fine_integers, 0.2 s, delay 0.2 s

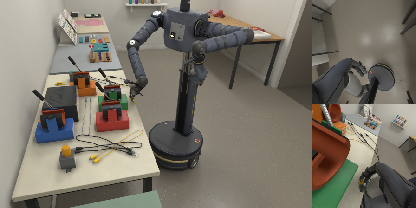R 491 -87 843, 18 -12 -98, -56 -83 0, 11, tips 14 35 124, 23 62 126, 5 60 125, -10 43 56, -22 42 51. L 441 371 1131, -23 -63 -74, 14 -77 62, 30, tips 15 -24 124, 23 -69 125, 6 -69 125, -10 -40 66, -21 -39 60. Base. Camera 1503 1018 1711, -65 -56 -52, -67 74 4
49115,-8675,84317,29298,-8930,3207,1082,1354,3482,12370,2344,6177,12591,527,5952,12477,-1000,4289,5576,-2200,4181,5070,44106,37050,113126,24338,696,-3490,2965,1474,-2423,12427,2335,-6878,12493,598,-6899,12530,-995,-4024,6641,-2148,-3924,5988,0,0,0

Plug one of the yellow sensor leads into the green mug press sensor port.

48607,-8360,84308,29292,-8936,3197,0,1811,5390,11714,2148,4919,12172,514,5033,12023,-1012,4315,5568,-2142,4134,5093,44117,37052,113120,24340,697,-3491,2955,1462,-2447,12453,2335,-6897,12497,596,-6917,12536,-996,-4022,6650,-2124,-3928,5996,20,0,-2
